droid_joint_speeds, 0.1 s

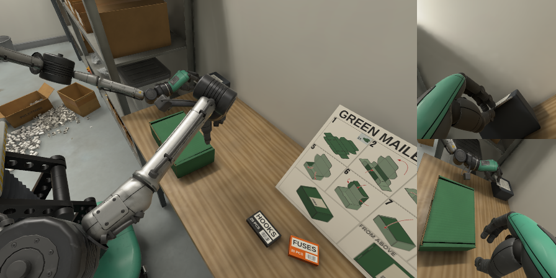R joints 65 51 -55 86 90 -69 -37, 557 -211 975, 2 -3 -100, 47 88 -2, 34, tips 15 23 125, 24 71 126, 6 71 125, -10 40 66, -21 39 60. L joints 50 21 -66 53 -74 -42 131, 736 165 882, 87 5 -50, -50 -1 -87, 0, tips 15 -38 124, 24 -52 125, 6 -53 125, -10 -40 62, -21 -40 56. Torso joints 289. Base. Camera 338 -581 1394, 36 60 -72, 86 -51 1

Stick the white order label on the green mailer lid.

[0.00, 0.00, 0.00, 0.00, 0.00, 0.00, 0.00, 0.64, 0.000, 0.000, 0.000, 0.000, 0.000, 0.000, 0.000, 0.000, 0.000, 0.000, 0.000, 0.000, 0.000, 0.000, 0.000, 0.00, 0.00, 0.00, 0.00, 0.00, 0.00, 0.00, 1.00, 0.000, 0.000, 0.000, 0.000, 0.000, 0.000, 0.000, 0.000, 0.000, 0.000, 0.000, -0.016, 0.000, 0.000, 0.000, 0.000, 0.000, 0.000, 0.00]
